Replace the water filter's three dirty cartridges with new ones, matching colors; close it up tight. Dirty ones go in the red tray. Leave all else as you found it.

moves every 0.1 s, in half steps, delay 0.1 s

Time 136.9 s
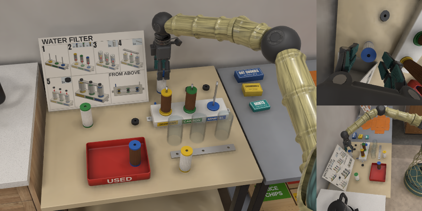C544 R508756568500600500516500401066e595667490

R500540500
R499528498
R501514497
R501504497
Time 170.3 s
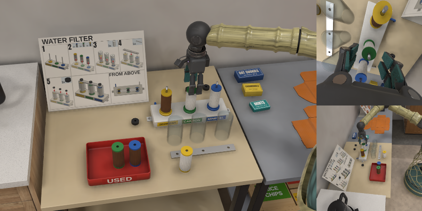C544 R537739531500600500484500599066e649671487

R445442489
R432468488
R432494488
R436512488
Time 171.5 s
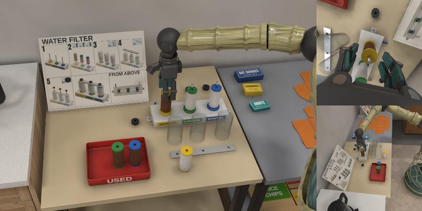C544 R512748527500600500484500599066e625666490

R501520497
hold
hold
R500498500500500500462
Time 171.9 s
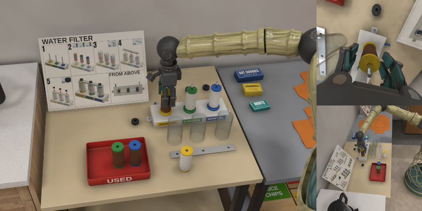C544 R512754527500600500484500599066e624668491

hold
R499498498
hold
hold
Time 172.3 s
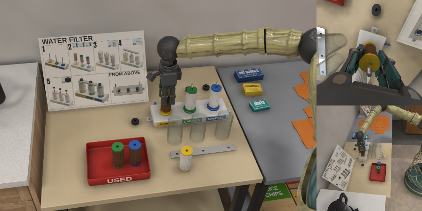C544 R512754527500600500484500599039e624668491

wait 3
R499484498
R499468498
R499440498
R500414500
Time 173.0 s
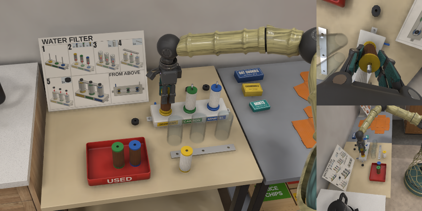C544 R512751527500600500484500599039e625667490

R499400498
R497396499
R497396499
R493398494
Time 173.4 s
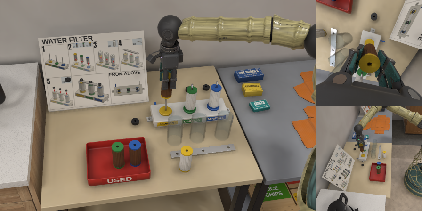C544 R512728527500600500484500599039e626658487

R476414475
R458436453
R443474438
R434504428e453488496
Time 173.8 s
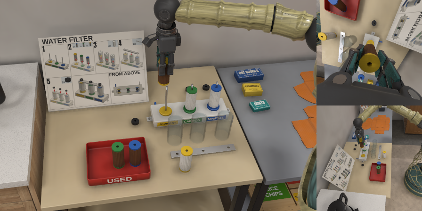C544 R506712520500600500484500599039e620651485

R434524426
R434528426
R432526427
R433526424
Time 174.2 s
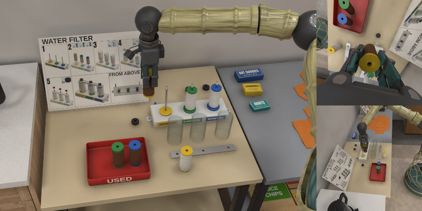C544 R491717504501600500484500599039e608649484

R434528426
R434528426
R434526426
R434528426
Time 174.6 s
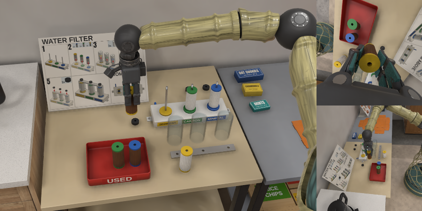C544 R476723488501600500484500599039e594647481

R432528427
R434532428
R439544435
R447558442
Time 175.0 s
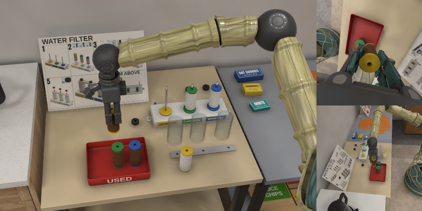C544 R463729474501600500484500599039e581647478

R461574456
R475580472
R487566486
R497546497
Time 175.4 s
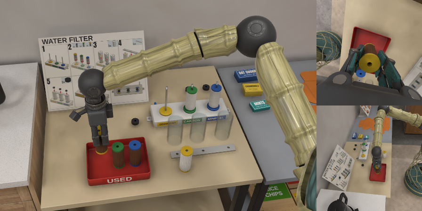C544 R454744464501600500484500599039e569652477

R500522500
R502506499
hold
hold
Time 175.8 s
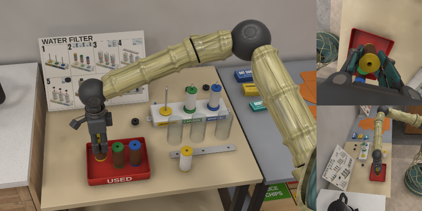C544 R454751463500600500484500599039e567654477

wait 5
R500500500
hold
hold
hold
R500522500
R502544499
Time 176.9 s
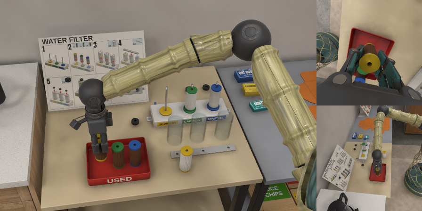C544 R454751463500600500484500599039e567654477

R502554499
R500548500
R499536498
R499524498
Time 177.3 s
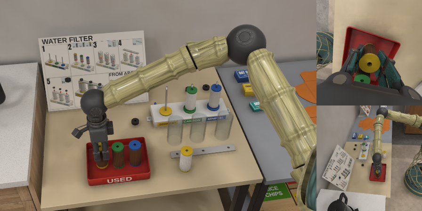C544 R454763463500600500484500599039e565659479

hold
R502504499
hold
hold
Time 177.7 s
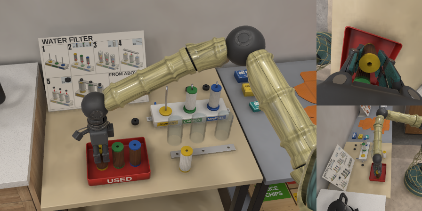C544 R454764463499600500484500599039e565660479

R500500500500500500500
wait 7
R500500500500500500527
hold
hold
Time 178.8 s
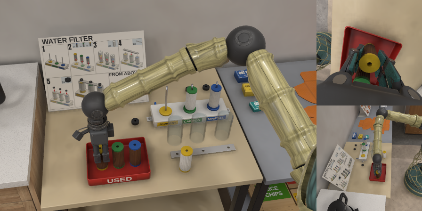C544 R454764463499600500484500599040e565660479

hold
hold
hold
R499472498501500497500
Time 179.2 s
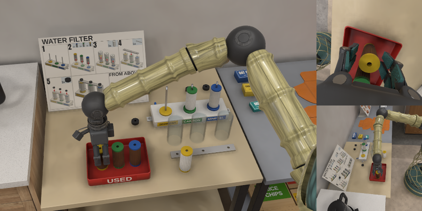C544 R454764464499600500484500599066e565660479

R501440497
R507412497
R519404498
R550424500
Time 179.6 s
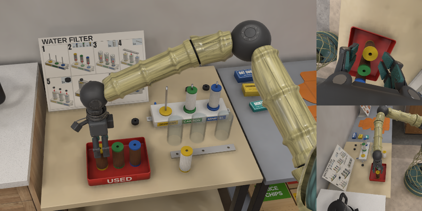C544 R455750463500600500484500599066e568655478

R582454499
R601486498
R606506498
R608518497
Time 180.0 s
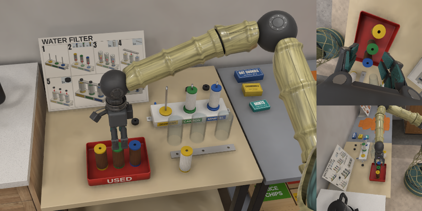C544 R473742463500600501484499599066e584648480

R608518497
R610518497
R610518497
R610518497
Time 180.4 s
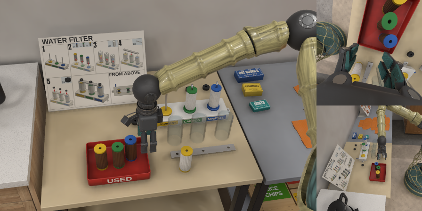C544 R497746463499600501484499599066e607650484

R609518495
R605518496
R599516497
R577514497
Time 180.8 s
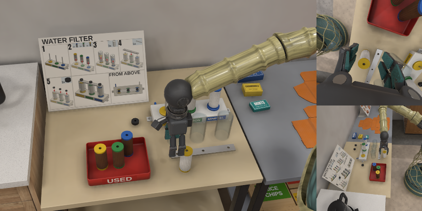C544 R520749462500600501484499599066e630655485

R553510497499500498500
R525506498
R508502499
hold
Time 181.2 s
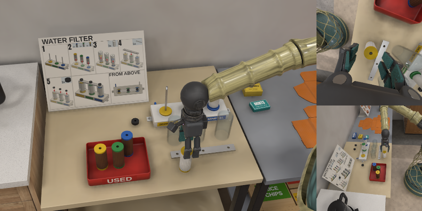C544 R530751462500600500484500599066e644661485

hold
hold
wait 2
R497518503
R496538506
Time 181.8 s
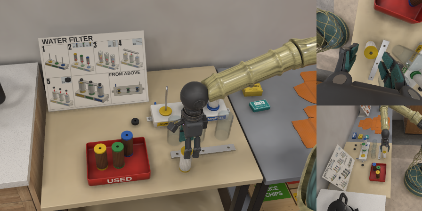C544 R530751462500600500484500599066e643661485

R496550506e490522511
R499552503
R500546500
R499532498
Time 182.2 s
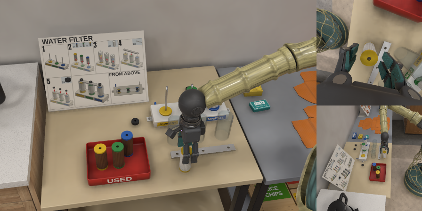C544 R529761464501600500484500599066e641665487

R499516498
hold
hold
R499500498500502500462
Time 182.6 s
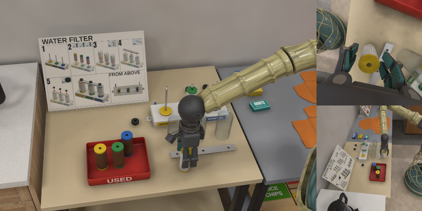C544 R529765463500600500484500599066e639666487

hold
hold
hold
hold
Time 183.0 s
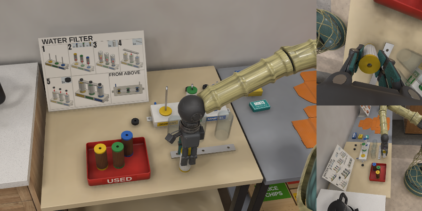C544 R529766463500600500485500599039e639666487

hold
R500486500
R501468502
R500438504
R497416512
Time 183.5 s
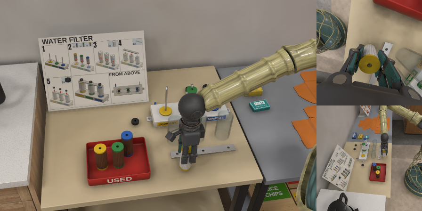C544 R529762464500600500485500599038e640665487

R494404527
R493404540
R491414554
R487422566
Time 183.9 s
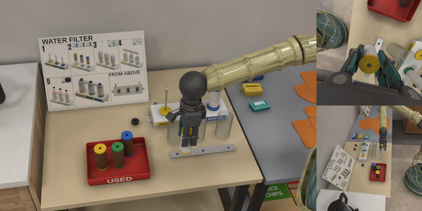C544 R528743469500600500485500599038e646660484

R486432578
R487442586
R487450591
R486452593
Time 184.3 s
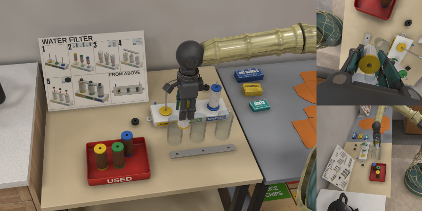C544 R526728486500600499485501599038e646657482

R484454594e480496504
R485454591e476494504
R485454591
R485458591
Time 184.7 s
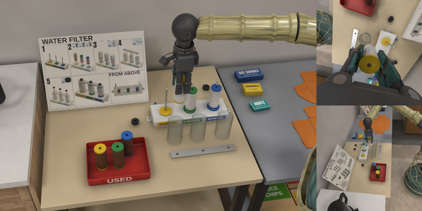C544 R523716509500600499485501599038e639654483

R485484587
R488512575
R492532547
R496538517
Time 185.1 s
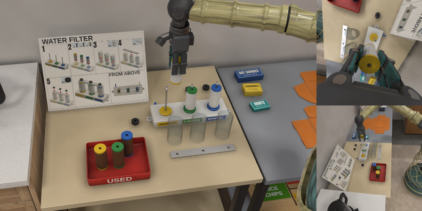C544 R520715527501600499485501599038e633655485

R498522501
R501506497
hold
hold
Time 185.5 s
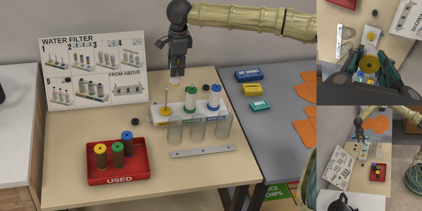C544 R520719528500600500485500599038e633656485

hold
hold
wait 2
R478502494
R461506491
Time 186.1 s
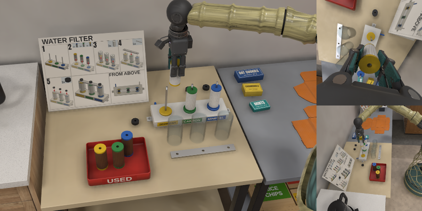C544 R520719528500600500485500599038e633656485

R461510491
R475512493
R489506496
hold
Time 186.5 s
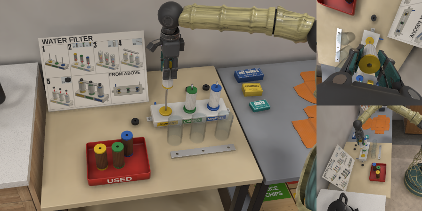C544 R513721526501600500485500599038e626655486

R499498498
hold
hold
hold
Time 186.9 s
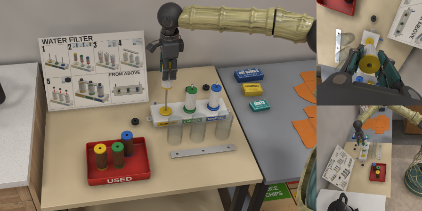C544 R512722526500600500485500599038e626655486

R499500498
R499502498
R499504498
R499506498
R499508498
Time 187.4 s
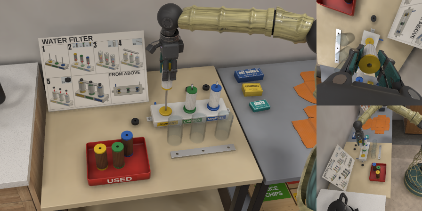C544 R512723526500600500485500599038e626655486

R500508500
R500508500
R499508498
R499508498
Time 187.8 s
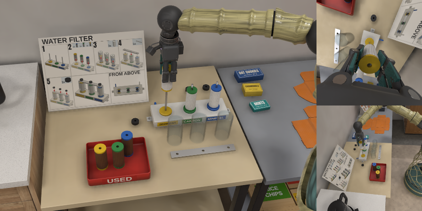C544 R512725526500600500485500599038e626656486

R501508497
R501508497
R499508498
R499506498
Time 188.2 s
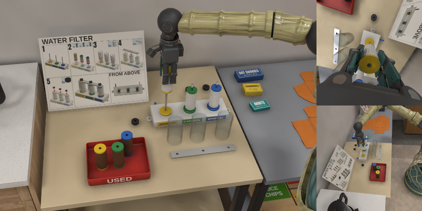C544 R513727526500600500485500599038e626657486

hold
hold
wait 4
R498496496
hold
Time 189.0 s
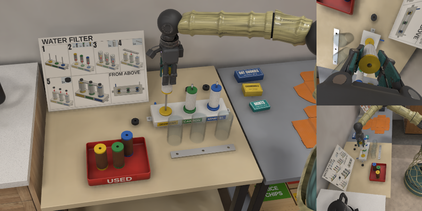C544 R512728526500600500485500599038e626657486

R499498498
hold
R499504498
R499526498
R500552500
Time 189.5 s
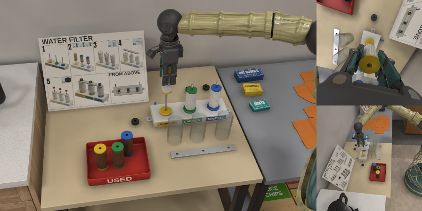C544 R512728526500600500485500599038e626657487

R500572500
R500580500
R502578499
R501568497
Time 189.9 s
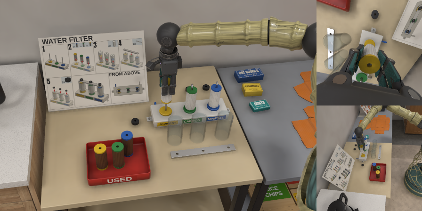C544 R512745527501600500485500599038e624663489

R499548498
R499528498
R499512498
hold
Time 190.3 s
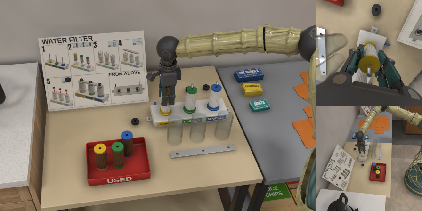C544 R512755526500600500485500599038e623666490

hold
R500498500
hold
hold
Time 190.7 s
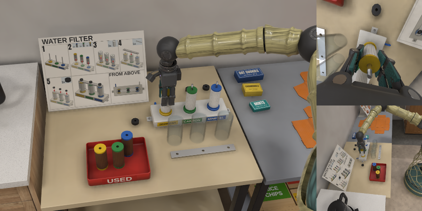C544 R512755527500600500485500599038e623666490

R499498498
R499500498500500500527
hold
hold
hold
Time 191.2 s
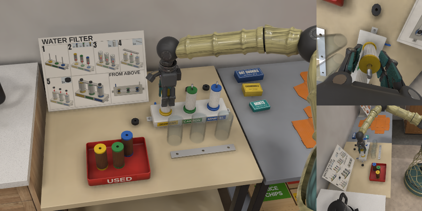C544 R512755527500600500485500599059e623666490

hold
hold
R499472498
R501442497
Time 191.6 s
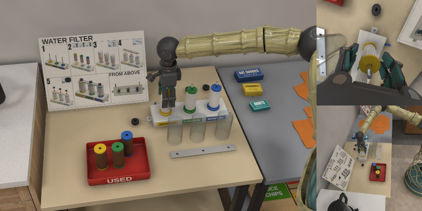C544 R512753527500600500485500599066e623665490

R501416497
R500404496
R501402482
R508416462500498500517
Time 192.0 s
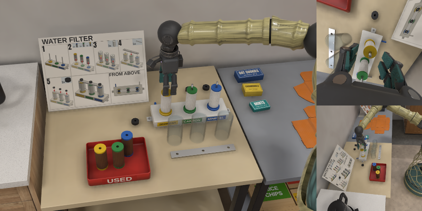C544 R513736526500600500485500599066e625660488

R516458436
R521504417
R521540413
R520556415
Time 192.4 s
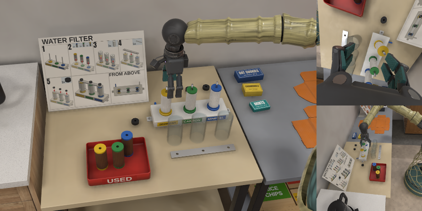C544 R517731509500600501484499599083e634657485

R518564425
R515566439
R508558462
R504544483
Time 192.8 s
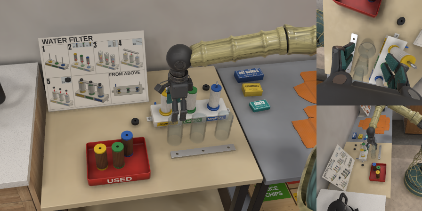C544 R520744497500600501484499599083e637660486

R500524496
hold
hold
hold
hold
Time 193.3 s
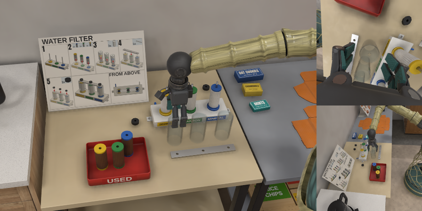C544 R520748496500600500484500599083e637661486

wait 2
R500516500
R500534500
R500544500
R500546500
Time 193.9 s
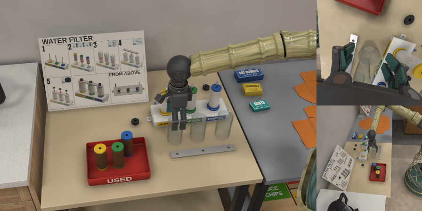C544 R520755496500600500484500599083e636663487

R499538498
R501526497
R499512498
R499504498
